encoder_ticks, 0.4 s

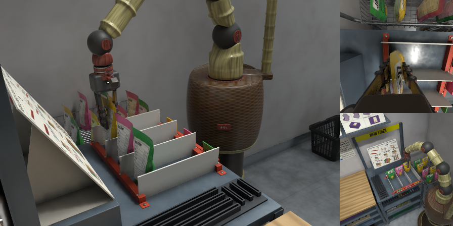R joints 41 23 30 80 0 48 95, 508 -409 123, 0 0 -100, -70 71 0, 29. Torso joints 259. Base. Camera 1493 -22 600, -90 -15 -40, -15 99 -3
2511,2309,2384,2954,2049,2593,3125,29,259,0,0,2048

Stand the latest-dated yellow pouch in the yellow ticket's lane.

2512,2319,2389,2951,2050,2581,3123,27,259,0,0,2048
